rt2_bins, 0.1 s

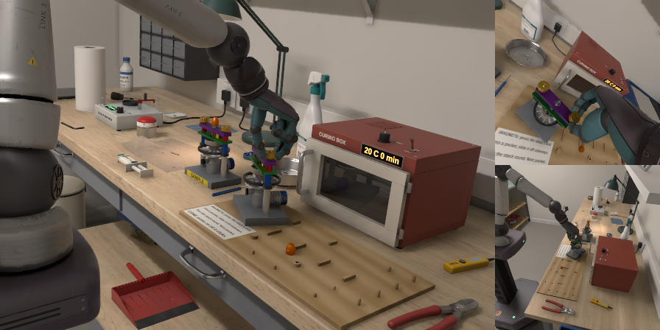R 548 59 163, 0 1 -100, 98 -17 0, 18, tips 16 30 124, 24 63 125, 6 62 125, -10 43 56, -22 42 51. Base. Camera -97 -702 456, 58 75 -31, 80 -59 7

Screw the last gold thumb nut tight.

0 128 128 129 128 128 113 247 128 128 128 128 128 128 128 128 128 128 128 128 128 128 128 128 128 128
